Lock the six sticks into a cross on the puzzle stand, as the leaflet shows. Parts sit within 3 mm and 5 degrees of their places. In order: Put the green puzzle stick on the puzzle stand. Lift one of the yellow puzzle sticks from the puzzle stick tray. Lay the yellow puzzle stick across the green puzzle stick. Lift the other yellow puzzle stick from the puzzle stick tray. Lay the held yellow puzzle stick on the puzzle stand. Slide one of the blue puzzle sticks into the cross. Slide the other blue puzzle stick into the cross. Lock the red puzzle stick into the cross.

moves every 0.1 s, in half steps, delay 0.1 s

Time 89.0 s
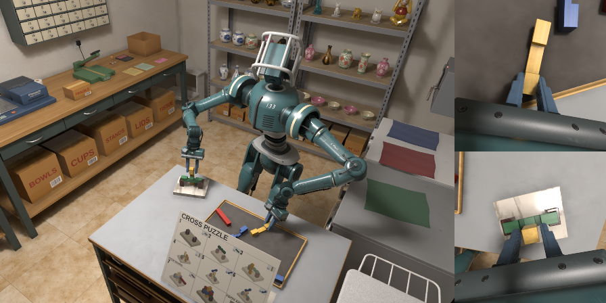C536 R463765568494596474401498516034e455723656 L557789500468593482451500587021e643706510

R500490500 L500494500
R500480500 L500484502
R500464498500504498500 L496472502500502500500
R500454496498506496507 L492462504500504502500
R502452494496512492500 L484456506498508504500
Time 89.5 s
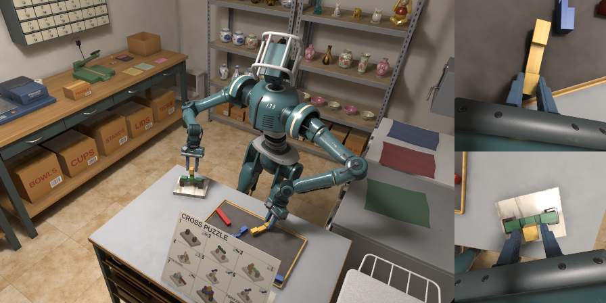C536 R463761568494596474402498517034e454722655 L557786501468593482451500587021e643704510

R504456492494518490500 L474454510498514506500
R506464488490524486500 L464458516496522510500
R506470486488528482500 L456462520496526512500
R506472486488530480500 L450462520494526514500
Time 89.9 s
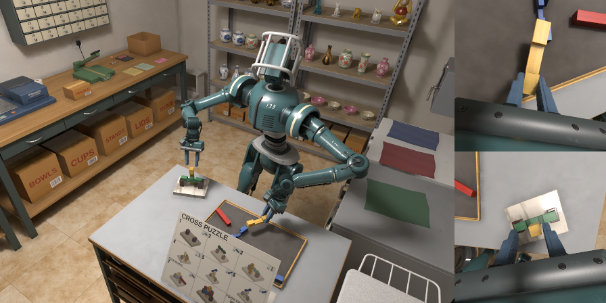C536 R464752566497595470405507529041e454719654 L552777503463591484460500592021e644702510

R506472486490530478500 L448464520492528516500
R506470484490528478500 L448464522492528516500e484504492
R506470484490528478500 L448464522492528516500e486506492
R506472484490530476500 L448462520490526516500
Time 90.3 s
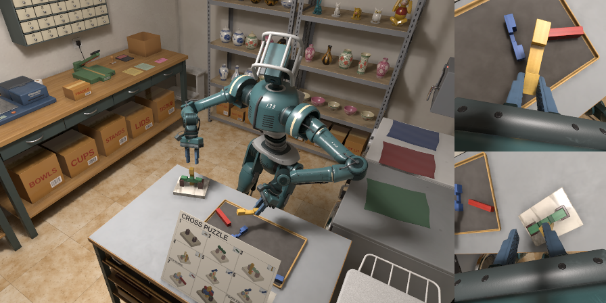C536 R465746563505593463416524548041e454720654 L541769507450586489480501598021e642703508

R506472484490530476500 L450464522490526516500
R506472486492528476500 L448462522488526516500
R506472486492528476500 L450464522486526516500
R506470486494528474500 L450464522486524518500
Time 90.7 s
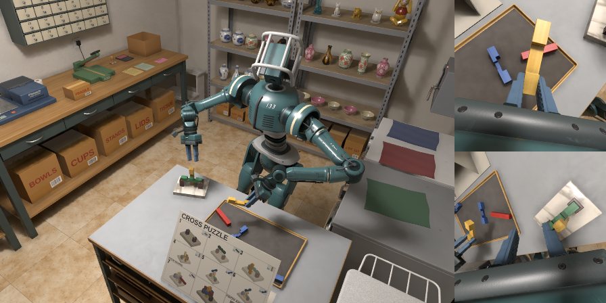C536 R466740560511588455433541562041e455721653 L530761511439579493499508600021e638707507

R506470484494526474500 L450462520486524518500
R506470484494526474500 L450462520486522518500
R506472486494526472500 L450462520486522518500
R506470486494526472500 L448462522484522520500
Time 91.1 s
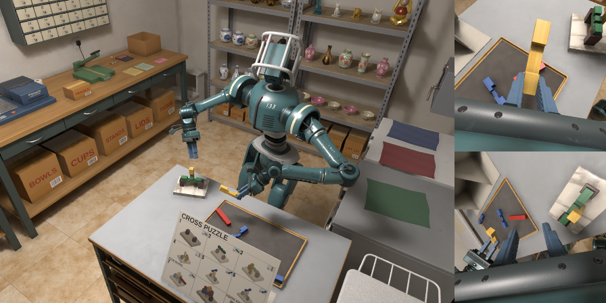C536 R468733557518583448456554572041e455722652 L519753516429570497515519597021e633711505

R506470486496526472500 L448462522482522520500
R506470486496526470500 L450462520482520518500
R506470486496524470500 L452462520482518518500
R506470486496522470500 L452462520482518520500
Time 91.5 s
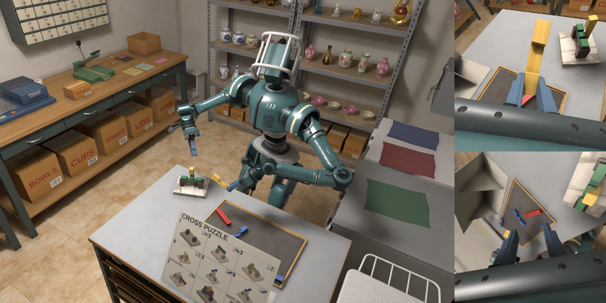C536 R469727554524577441483563576041e456723650 L508745520420559501526534590021e626715504

R506470484498522470500 L452462520482518520500
R506470484498524470500 L452462520480516520500
R506470486498522470500 L454464520482514518500e464510494
R508476484498518470500 L462470516484512516500
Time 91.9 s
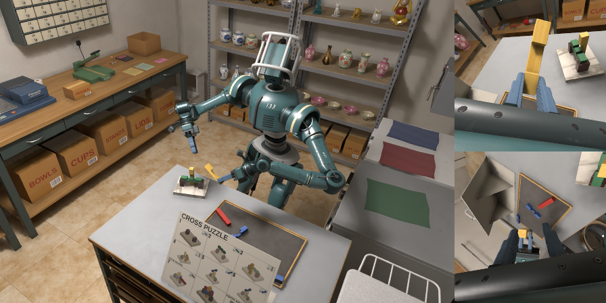C536 R470721551529570435511565575041e456724648 L498737524412548504531550581021e619719503

R510482482500516474500 L470476512488510514500
R512494482500510484500 L480486508492506510500
R512502484 L488490504494502506500
R508506490
